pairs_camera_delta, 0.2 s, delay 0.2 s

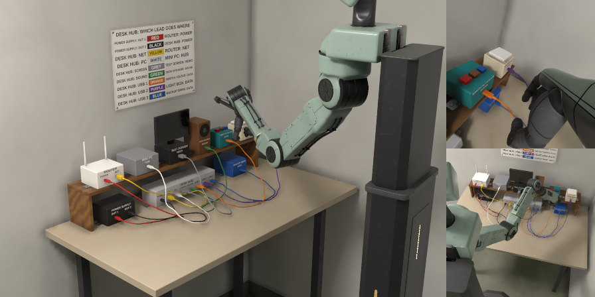R 78 -39 2546, -17 87 47, 62 -27 73, 24, tips 22 26 130, 22 86 131, 8 53 89, -14 48 79. Base. Camera 1760, 0 -95 -32

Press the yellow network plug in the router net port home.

position x=+16 y=+48 z=-69 rotation rx=-0.4 ry=+0.1 rz=-0.2 grip=+19 thumb thumb_x=-3 thumb_y=-13 thumb_z=+17 index index_x=-3 index_y=+10 index_z=+17 middle middle_x=+0 middle_y=+0 middle_z=+0 ring ring_x=+0 ring_y=+0 ring_z=+0 | base forward=+0 left=+0 turn_left=+0.0
